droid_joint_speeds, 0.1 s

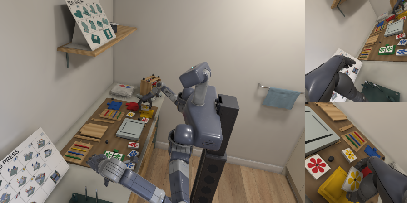R joints 90 57 -56 71 75 -81 -46, 409 -568 75, -1 2 -100, 98 22 0, 65, tips 15 7 124, 24 87 125, 6 87 125, -10 42 56, -22 42 51. L joints 93 76 -56 95 114 -87 -40, 402 378 277, 18 -18 -97, -68 68 -26, 96, tips 15 12 123, 21 -106 124, 4 -106 125, -13 -107 122, -28 -104 102. Torso joints 540. Base. Camera 114 1020 1024, 13 -87 -48, -98 -20 9

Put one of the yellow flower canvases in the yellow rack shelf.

[0.13, -0.07, 0.02, -0.18, -0.14, 0.21, 0.09, 0.47, 0.000, 0.000, 0.000, 0.000, 0.000, 0.000, 0.000, 0.000, 0.000, 0.000, 0.000, 0.000, 0.000, 0.000, 0.000, -0.01, 0.01, 0.01, -0.01, 0.01, 0.00, 0.01, 0.00, 0.000, 0.000, 0.000, 0.000, 0.000, 0.000, 0.000, 0.000, 0.000, 0.000, 0.000, 0.000, 0.000, 0.000, 0.000, -0.004, 0.000, 0.000, 0.00]
